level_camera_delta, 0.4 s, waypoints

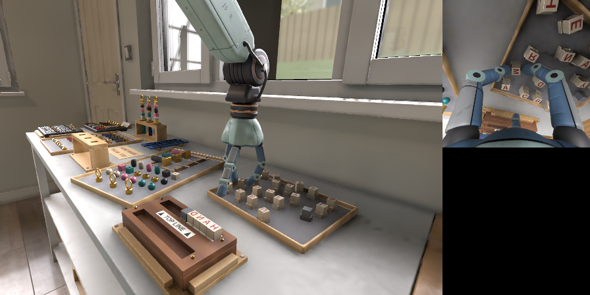R 51 212 517, 0 100 1, 59 1 -81, 87, tips 0 -21 146, 18 11 146, -97 56 127. Base. Camera 1003, 1 25 97, 100 -2 0

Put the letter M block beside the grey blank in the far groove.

R500500500500500500497t500504501i498499501m500500499 B500500500
